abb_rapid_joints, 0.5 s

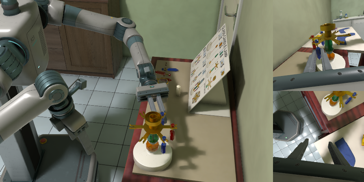R joints 115 95 -89 122 -74 102 -14, 387 -508 245, 14 15 -98, 71 -71 -1, 75. L joints 73 8 -91 84 70 -7 3, 650 -301 140, 23 -95 -21, -97 -24 0, 17. Torso joints 645. Camera 592 -1168 988, -3 78 -63, 100 2 -2
T_ROB_R: MoveAbsJ [115.5,94.9,-88.7,122.2,-73.6,102.1,-14.0], vmax, fine, tool0;
T_ROB_R: g_MoveTo 75.3;
T_ROB_L: MoveAbsJ [73.0,7.8,-90.8,83.8,70.0,-7.0,3.3], vmax, fine, tool0;
T_ROB_L: g_MoveTo 17.1;
Set_torso [645.2];

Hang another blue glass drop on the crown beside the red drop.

T_ROB_L: MoveAbsJ [72.5,7.8,-90.5,83.8,69.5,-6.8,3.1], vmax, fine, tool0;
T_ROB_L: g_MoveTo 27.1;
